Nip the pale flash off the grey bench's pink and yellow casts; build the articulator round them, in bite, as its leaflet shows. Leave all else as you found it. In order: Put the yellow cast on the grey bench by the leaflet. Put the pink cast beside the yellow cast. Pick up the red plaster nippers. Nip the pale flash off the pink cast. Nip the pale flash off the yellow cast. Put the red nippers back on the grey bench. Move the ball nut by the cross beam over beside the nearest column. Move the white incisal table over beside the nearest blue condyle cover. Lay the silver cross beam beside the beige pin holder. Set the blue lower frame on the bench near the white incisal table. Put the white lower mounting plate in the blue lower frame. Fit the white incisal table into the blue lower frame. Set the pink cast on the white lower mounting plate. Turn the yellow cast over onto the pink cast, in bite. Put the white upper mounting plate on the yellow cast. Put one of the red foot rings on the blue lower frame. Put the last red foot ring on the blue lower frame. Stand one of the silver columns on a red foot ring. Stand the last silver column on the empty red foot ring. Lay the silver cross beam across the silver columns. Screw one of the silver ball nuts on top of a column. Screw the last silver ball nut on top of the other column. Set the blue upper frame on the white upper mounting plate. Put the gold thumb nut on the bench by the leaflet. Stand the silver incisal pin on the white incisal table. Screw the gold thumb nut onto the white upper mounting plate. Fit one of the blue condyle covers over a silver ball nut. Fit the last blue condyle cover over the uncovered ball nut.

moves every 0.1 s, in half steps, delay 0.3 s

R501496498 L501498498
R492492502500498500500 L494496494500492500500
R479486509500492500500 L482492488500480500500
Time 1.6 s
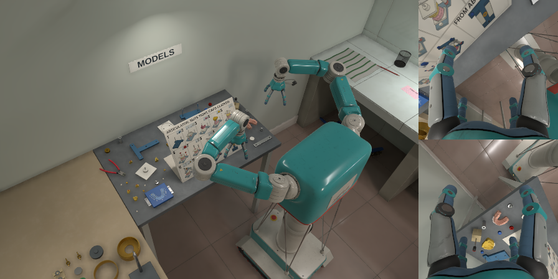C550 R603821599499600501424500435126t500427623i572500623m500572623r428500623e676778600 L546829512500600500576499565126t500573623i573500623m500427623r427500623e505787453

R462476516500486500500 L463488480500464500500
R446466523500480500500 L447486472500448500500
R434460530500476500500 L436482468500436500500
R424456536500474500500 L429480464500430500500
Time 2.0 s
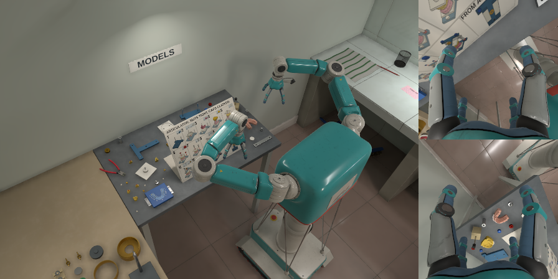C550 R600819600499600500426500432126t500427623i572500623m500572623r428500623e673778600 L543828511500600500569499572126t500573623i573500623m500427623r427500623e505786451

R425458534500474500500 L424480459500426500500
R435462528500478500500 L423480458500424500500
R452468522502482501500 L424478459500424500500
R465476518501486503500 L425478462499424502500
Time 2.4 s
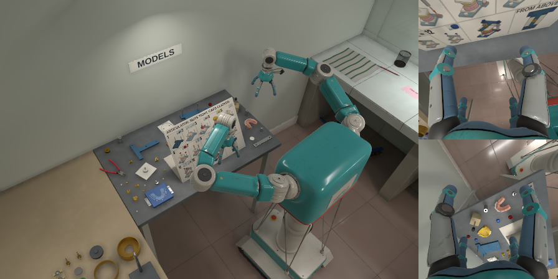C550 R585811608500600500440500420126t500427623i572500623m500572623r428500623e657776595 L528825504501600500527499596126t500573623i573500623m500427623r427500623e504784438

R477484513499492502500 L425478462499426502500
R487490507500496500500 L423480461500426500500
R494492503 L424480459500424500500
L426478460499424502500e510488473
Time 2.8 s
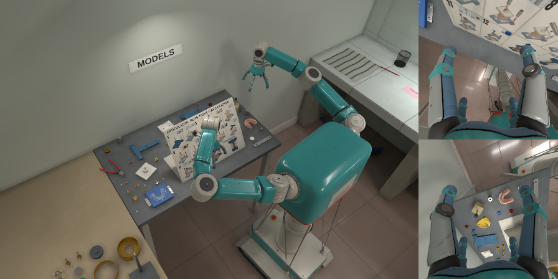C550 R575805612500600500450500413126t500427623i572500623m500572623r428500623e638774583 L511821496500600500470500595126t500573623i573500623m500427623r427500623e505782425

L425478462499426502500e509488480
L423478461500426500500
L424480459500424500500
R501498498 L426480460499424502500
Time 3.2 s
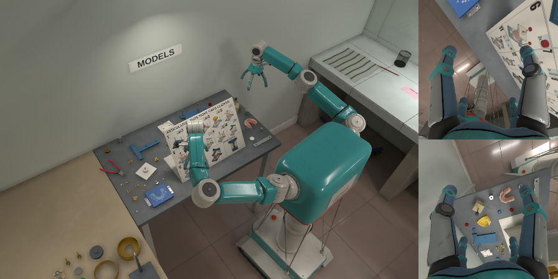C550 R573804613500600500451500413126t500427623i572500623m500572623r428500623e631773576 L494817487500600500423500564126t500573623i573500623m500427623r427500623e507780418

L425480462499424502500
L425480462500426500500
L425480462500426500500
L425478462499424502500
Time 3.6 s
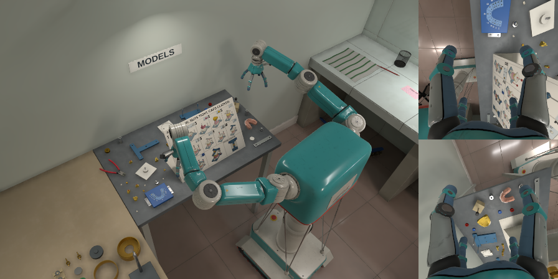C550 R573805613500600500451500413126t500427623i572500623m500572623r428500623e632773576 L477813479500600500401500511126t500573623i573500623m500427623r427500623e508779415

L425478462499424502500
L423480461499426502500
L429482464499432502500
L440484468500440500500
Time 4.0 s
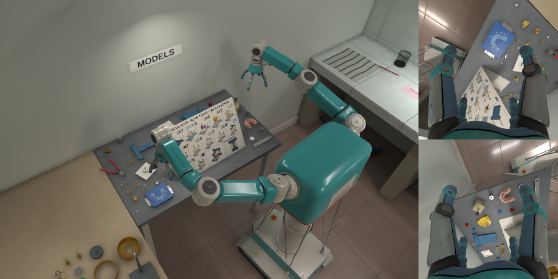C550 R573805613500600500451500413126t500427623i572500623m500572623r428500623e632773576 L460809471500600500411500455126t500573623i573500623m500427623r427500623e507779419

L454486475500452500500
L467488482499464502500
L478490486499476502500
L487494491500488500500
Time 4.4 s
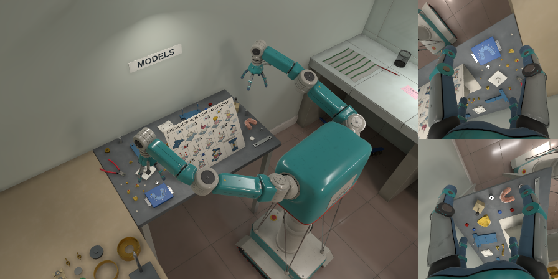C550 R573805613500600500451500413126t500427623i572500623m500572623r428500623e632773576 L446806464501600501442501418126t500573623i573500623m500427623r427500623e506777430

L494496494500494500500
hold
hold
hold
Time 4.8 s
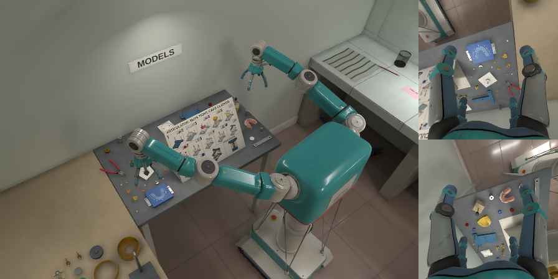C550 R573805613500600500451500413126t500427623i572500623m500572623r428500623e632773576 L441805462501600500456500410126t500573623i573500623m500427623r427500623e506775441

hold
hold
hold
R502494496 L501494498
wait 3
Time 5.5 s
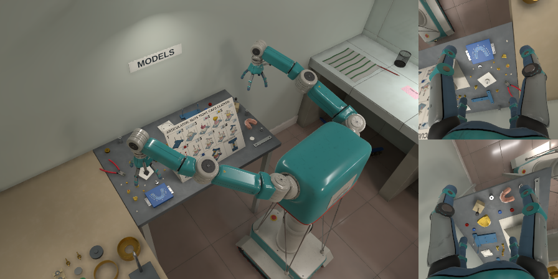C550 R573805613500600500451500413126t500427623i572500623m500572623r428500623e632773576 L441805461500600500456500410126t500573623i573500623m500427623r427500623e506775442

R503496499t500501500i499500500m500499500r501500500 L504498497t500499500i499500500m500501500r501500500
R507494499500512500500t500509500i491500500m500491500r509500500 L516502500500506500500t500491500i491500500m500509500r509500500
R510492499500526500500t500512500i488500500m500488500r512500500 L530506503500510500500t500488500i488500500m500512500r512500500
R515488497500540500500t500511500i489500500m500489500r511500500 L550510504500516500500t500489500i489500500m500511500r511500500
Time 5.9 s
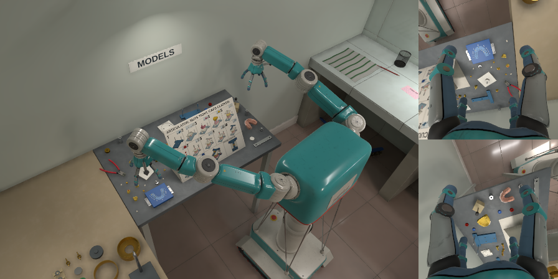C550 R573804613500600500451500413126t500427623i572500623m500572623r428500623e632773577 L441804461500600500456500410126t500573623i573500623m500427623r427500623e506775442

R519486499500552500500t500508499i490500499m500490499r510500499 L566514508502520501500t500492500i489500500m500511500r511500500
R524486502501564498500t500506500i490500500m500489500r511500500e533488522 L580518511502526501500t500494500i489500500m500511500r511500500
R527484501501574498500t500505500i489500500m500489500r511500500 L590522514500530500500t500495500i489500500m500511500r511500500
R528482499500578500500t500505500i488500500m500488500r512500500 L594524515500530500500t500495500i489500500m500511500r511500500
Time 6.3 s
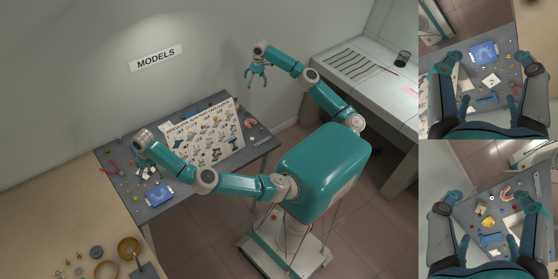C550 R575803613500600500437500423109t500439624i561500624m500561624r439500624e636773580 L447806462500600500450500413109t500561623i561500624m500439624r439500623e506778428

R527482501500578500500t500507500i489500500m500489500r511500500 L594524515501530498500t500494500i489500500m500511500r511500500
R527482501501578498500t500508500i489500500m500489500r511500500 L594524515501532498500t500492500i489500500m500511500r511500500
R526482498501578498500t500508500i495500500m500495500r505500500 L594524515501532498500t500491500i488500500m500512500r512500500
R528482499500578500500t500508500i495500500m500496500r504500500e532486513 L594524515500530500500t500491500i488500500m500512500r512500500
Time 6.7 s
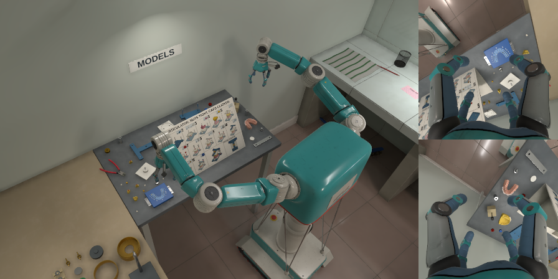C550 R580800613500600500406500465089t500446623i549500623m500548623r452500623e643770585 L465811465499600500433499425089t500554624i549500624m500451624r451500623e510779411

R527482501500578500500t500509500 L594524515500530500500t500491500i487500500m500513500r513500500
R527482501501578498500t500506499i488500498m500488498r512500498 L593524514499530497500t500488500i487500500m500513500r513500500
R526482498501578498500t500501500i499500500m500499500r501500500 L591524513499530497500t500488500i488500500m500512500r512500500
R527482501500578500500t500501500m500501500r499500500 L584522513501528498500t500487499i493500499m500507499r506500499
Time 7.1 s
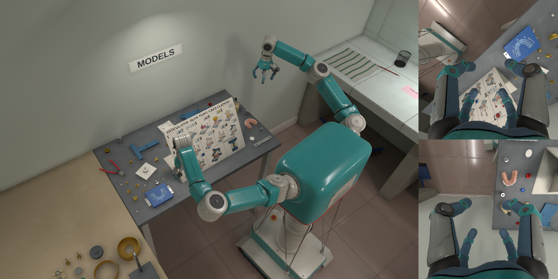C550 R586797613500600500403500523071t500456623i540500623m500540623r460500623e650768588 L486817468499600500418499443066t500544624i536500624m500464624r464500624e514778402

R527482501500578500500t500501500e527486505 L571518511500524500500t500487499i496500499m500504499r505500499
R526482498500578500500e528484504 L555514507500518500500t500493498i488500496m500512496r512500496
R525482500500578500500e527486505 L540510506501514498500t500499500i499500500m500501500r501500500e501494503
R527482501501578498500e527482501 L526504503501508498500t500496499i495500498m500505498r505500498
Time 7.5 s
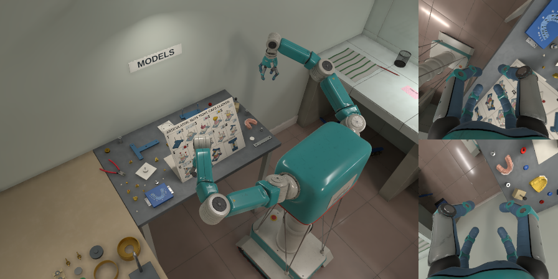C550 R591794614500600500432500573062t500461623i535500623m500536623r464500623e655766590 L505823471500600500407500462039t500530623i522500624m500478624r478500624e515777400

R527484501501578498500e527476496 L515500501500504500500t500486494i484500491m500516491r516500491
R528482499500578500500e526478498 L507500499500502500500t500497501i503500501m500497501r497500501
R526482498500578500500 Lt500502502
R525484500500570500500
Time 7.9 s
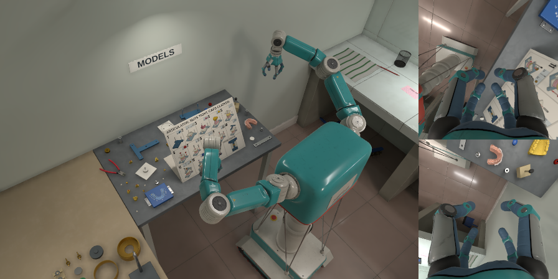C550 R597791614500600500483500599062t500462623i537500623m500537623r463500623e661762590 L515826473500600500404500472026t500523622i517500622m500483622r483500622e515777400

R521486500500560500500
R516488500500548500500 L501498498
R512490499501534498500
R507494499500522500500
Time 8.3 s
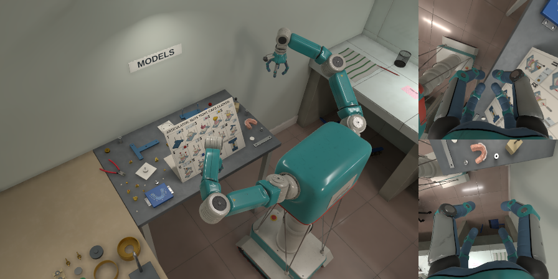C550 R602788614500600500539500592062t500462623i537500623m500537623r463500623e667759590 L516826473500600500404500473024t500519623i518500622m500482622r482500622e515777400

R505496498500512500500
R503496499
R501496498500502500500
hold
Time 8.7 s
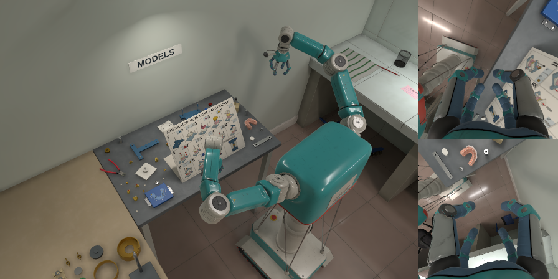C550 R605786614500600500563500578062t500462623i537500623m500537623r463500623e669758590 L516826473500600500404500473026t500520623i520500623m500480623r480500623e515777400

hold
hold
B500500503
B499500509
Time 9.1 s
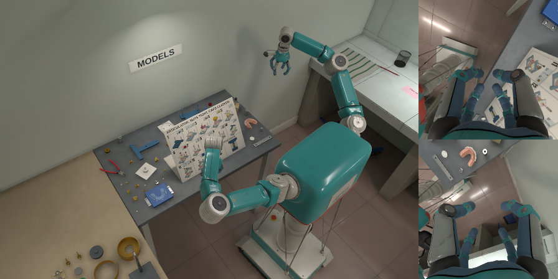C550 R605786614500600500565500576062t500462623i537500623m500537623r463500623e669758590 L515826473500600500404500473026t500520623i520500623m500480623r480500623e515777400

B498500518
B498500526
B498501533
R498498499 B497502540
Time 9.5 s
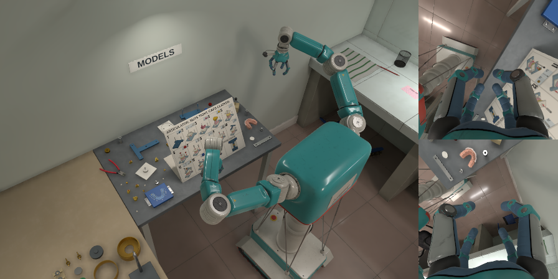C550 R603786614500600500564500577062t500462623i537500623m500537623r463500623e668758590 L516826471500600500404500472026t500520623i520500623m500480623r480500623e516777399

B496503547
R498498499 L501498498 B495505553
B495506559
R500498500500498500500 L501498498 B494508567
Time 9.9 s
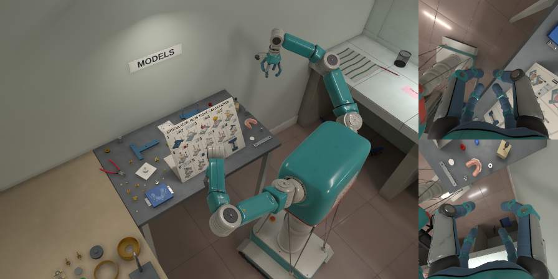C550 R591786609500600500555500583062t500462623i537500623m500537623r463500623e659758592 L518826458500600500407500462026t500520623i520500623m500480623r480500623e524777388

R498498499 L499498497 B494510574
B495512580
B495514585
B495516588
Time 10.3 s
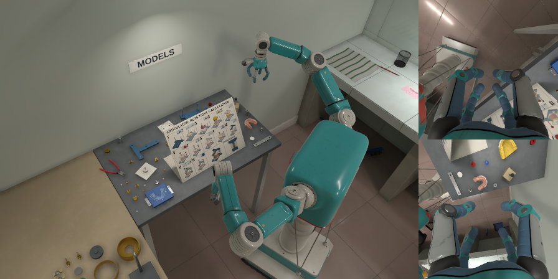C550 R572786599500600500540500591062t500462623i537500623m500537623r463500623e642758593 L525826438500600500415500448026t500520623i520500623m500480623r480500623e542777370

B496518593
R499498497 L501498498 B496520594
B496522592
B496525593
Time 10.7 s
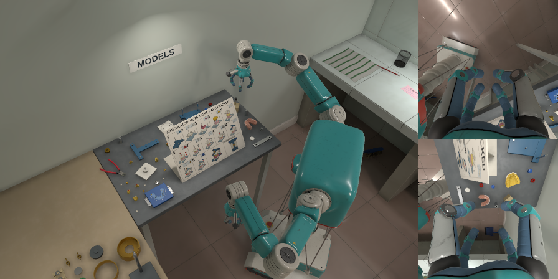C550 R549786580500600500519500598062t500462623i537500623m500537623r463500623e620758590 L539826412500600500428500430026t500520623i520500623m500480623r480500623e570777351

B496528590
B496530584
B495533582
B495535578
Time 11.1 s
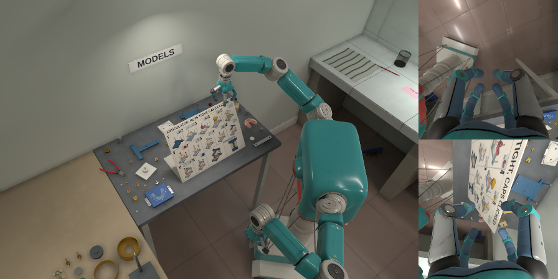C550 R526786552500600500493500600062t500462623i537500623m500537623r463500623e592758581 L560826388500600500449500414026t500520623i520500623m500480623r480500623e606777337

L500498500 B495538575
B495540571
B495543560
B495545554
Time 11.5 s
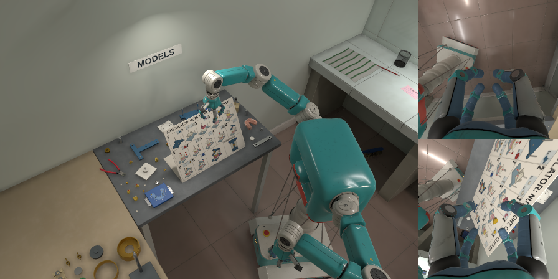C550 R512786524500600500470500595062t500462623i537500623m500537623r463500623e570758566 L583826372500600500470500405026t500520623i520500623m500480623r480500623e640777332

B496547549
R501498498 L499498497 B496549539
L498498499 B495551528
B495552523
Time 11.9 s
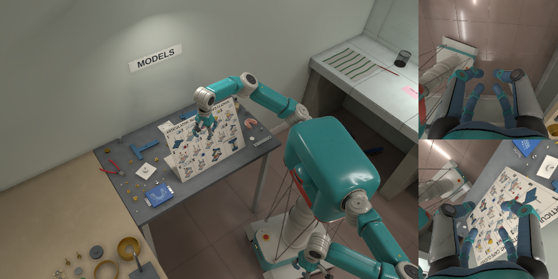C550 R505786498500600500452500588062t500462623i537500623m500537623r463500623e553758550 L604826362500600500489500401026t500520623i520500623m500480623r480500623e668777335

R503494506 B495552530
B495554520
R496500498 B496555503
R500500509500502500500 L497496505 B499555501
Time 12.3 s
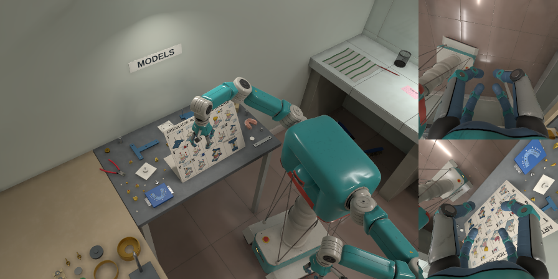C550 R503786485500600500444500583062t500462623i537500623m500537623r463500623e545758541 L615826359500600500499500400026t500520623i520500623m500480623r480500623e681777338

B509555498
B522556484
R488504498 B533555480
L490498501 B542554479
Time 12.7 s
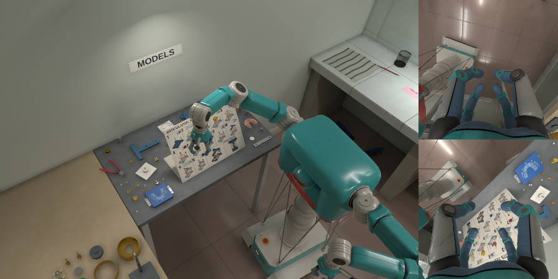C550 R502786477500600500440500580062t500462623i537500623m500537623r463500623e540758534 L619826357500600500504500400026t500520623i520500623m500480623r480500623e689777340

B550553479
B555552478
B558551478
B558550478
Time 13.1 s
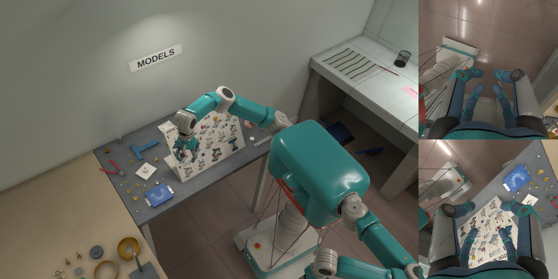C550 R485786467500600500440500580062t500462623i537500623m500537623r463500623e525758526 L603826348500600500505500400026t500520623i520500623m500480623r480500623e677777333

B555549478
B549548477
B540547477
B530547477
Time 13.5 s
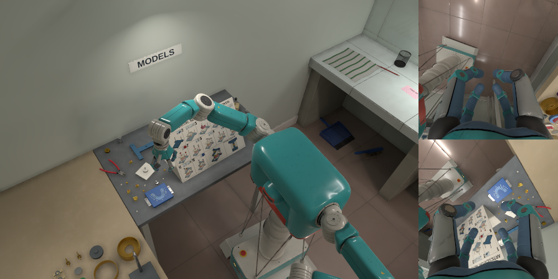C550 R461786455500600500440500580062t500462623i537500623m500537623r463500623e502758513 L579826336500600500505500400026t500520623i520500623m500480623r480500623e653777321

B518547477
B505547475
R506494506 B498547470
B495545476
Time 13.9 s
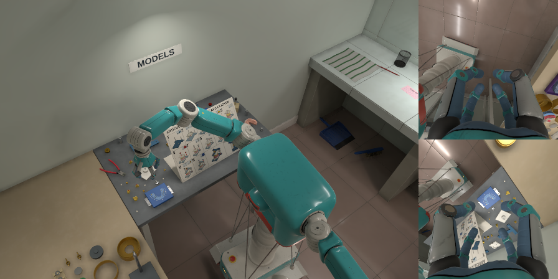C550 R446786446500600500440500580062t500462623i537500623m500537623r463500623e485758504 L564826328500600500505500400026t500520623i520500623m500480623r480500623e636777313

B494543484
B495543472
B494541464
B494540453
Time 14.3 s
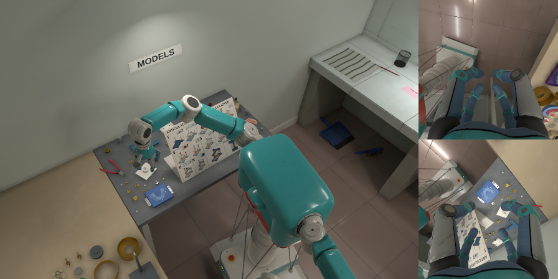C550 R446786457500600500446500584062t500462623i537500623m500537623r463500623e487758510 L555826330500600500497500400026t500520623i520500623m500480623r480500623e626777308

R500498504 B494538451
L500498500 B494536448
B494534436
L498498504 B494532432
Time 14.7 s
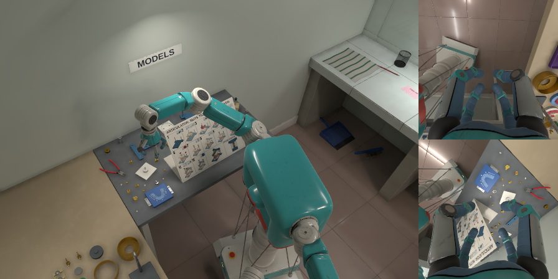C550 R450786477500600500458500591062t500462623i537500623m500537623r463500623e498758522 L541826335500600500484500401026t500520623i520500623m500480623r480500623e608777304

B495528433
B495526430
R500498500 L500498500 B496524423
B496521424
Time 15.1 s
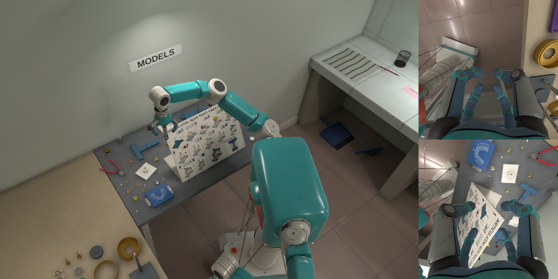C550 R462786504500600500478500597062t500462623i537500623m500537623r463500623e516758539 L520826347500600500463500407026t500520623i520500623m500480623r480500623e581777303

B497518427
B498515427
L499498502 B499513428
B499511429
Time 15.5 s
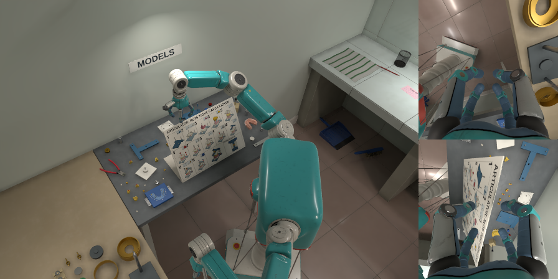C550 R480786531500600500500500600062t500462623i537500623m500537623r463500623e541758552 L501826365500600500443500418026t500520623i520500623m500480623r480500623e551777307

B499508437
R500498500 B500506446
B501504455
B501502461
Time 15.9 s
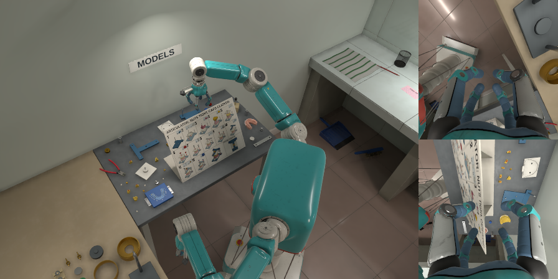C550 R500786551500600500521500598062t500462623i537500623m500537623r463500623e565758559 L487826384500600500428500431026t500520623i520500623m500480623r480500623e524777318

R498498499 L501498498 B502501469
B502500479
B502499488
R502496496 L504498497
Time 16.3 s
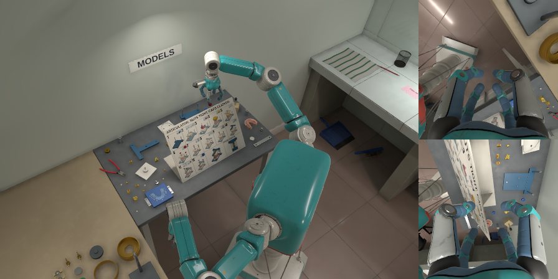C550 R514786561500600500533500594062t500462623i537500623m500537623r463500623e581758561 L481826397500600500420500441026t500520623i520500623m500480623r480500623e508777328

hold
R501496498
hold
hold
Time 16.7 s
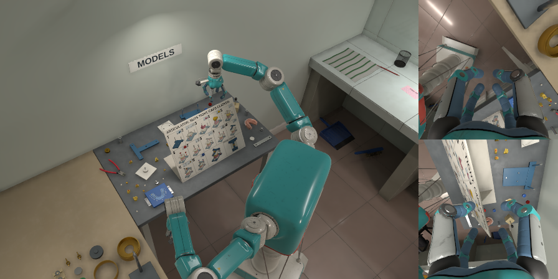C550 R517786563500600500535500594062t500462623i537500623m500537623r463500623e585758562 L479826400500600500418500443026t500520623i520500623m500480623r480500623e503777331

hold
R504482505500502500500 B500500500
R508472515
R517486536500504500500
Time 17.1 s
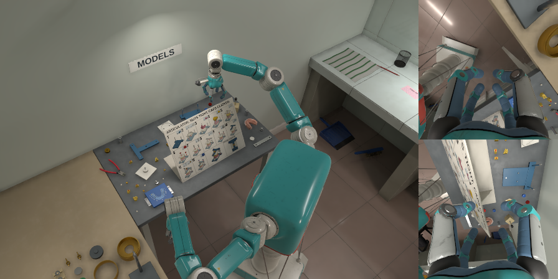C550 R517786563500600500535500593062t500462623i537500623m500537623r463500623e585758562 L479826400500600500418500443026t500520623i520500623m500480623r480500623e503777331

R523508558500506500500
R527532572500508500500
R527548572500508500500
R525560568500508500500
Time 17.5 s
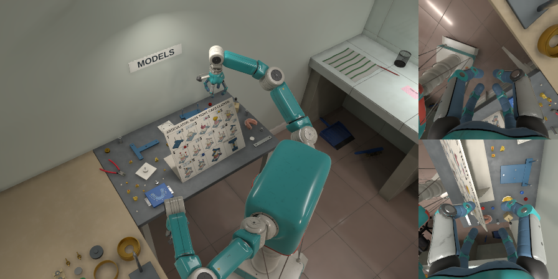C550 R519783569500600500538500593062t500462623i537500623m500537623r463500623e585757561 L479826400500600500418500443026t500520623i520500623m500480623r480500623e503777331

R525566563502508501500
R523570558502508501500e530528530
R522574555500508500500e525528525
R520576552500508500500
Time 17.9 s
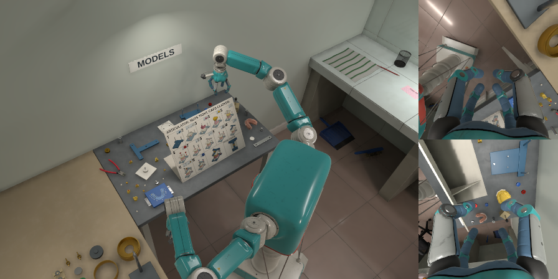C550 R524795585500600500543500590062t500462623i537500623m500537623r463500623e591763568 L479826400500600500418500443026t500520623i520500623m500480623r480500623e503777331

R518580546500508500500
R517582541500508500500
R515586535500508500500
R513588530502508501500
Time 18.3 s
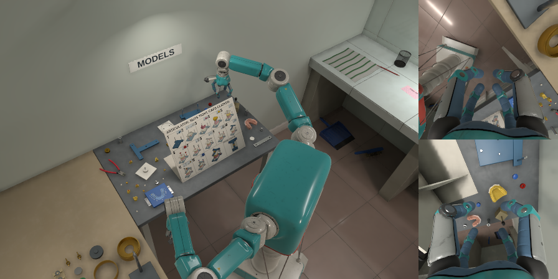C550 R528812597500600500549500587062t500462623i537500623m500537623r463500623e596770574 L479826400500600500418500443026t500520623i520500623m500480623r480500623e503777331

R509588525502508501500
R507578517500508500500e501528507
R506566510500506500500
R503548504500504500500
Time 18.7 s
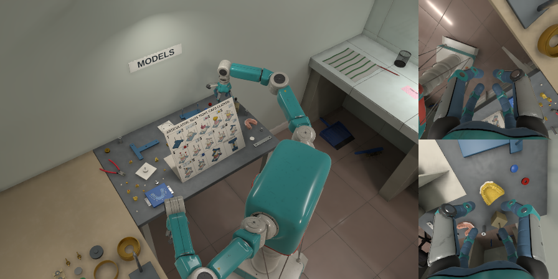C550 R531832604500600500554500584062t500462623i537500623m500537623r463500623e599779578 L479826400500600500418500443026t500520623i520500623m500480623r480500623e503777331

R504536502
R502520501501502503500
R501510498
R501502498
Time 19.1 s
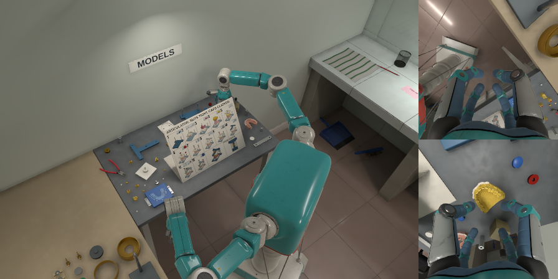C550 R532846606501600500557500582062t500462623i537500623m500537623r463500623e599785580 L479826400500600500418500443026t500520623i520500623m500480623r480500623e503777331

hold
hold
Rt500509500i511500500m500511500r489500500
Rt500513504i520500500m500519500r481500500
